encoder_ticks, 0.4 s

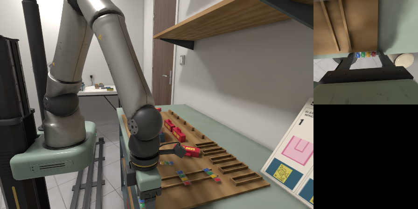R joints 51 28 -3 122 3 30 -59, 289 -346 13, 0 0 -100, 3 -100 0, 78. Torso joints 460. Base. Camera 219 -665 364, 28 93 -26, 96 -28 3
2632,2368,2008,3433,2087,2391,1373,78,460,0,0,2048

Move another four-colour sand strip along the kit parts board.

2632,2368,2009,3433,2087,2390,1373,55,460,0,0,2048
